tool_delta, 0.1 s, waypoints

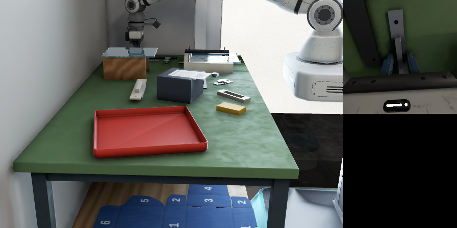R -143 390 1743, 1 100 0, -5 0 -100, 30. Base. Camera 402, 0 34 94, 100 0 0

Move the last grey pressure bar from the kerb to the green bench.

R508500483500500500500
